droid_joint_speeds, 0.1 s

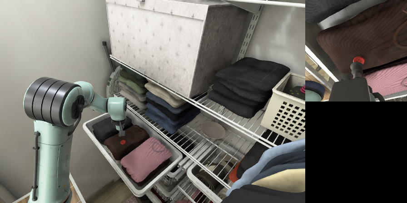R joints -2 15 38 124 -13 45 -31, 643 137 131, 0 0 -100, 99 -17 0, 40. Camera 347 -402 793, 56 58 -59, 74 -67 4

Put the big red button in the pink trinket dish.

[0.01, 0.08, -0.09, 0.20, -0.11, -0.27, 0.01, 0.00]
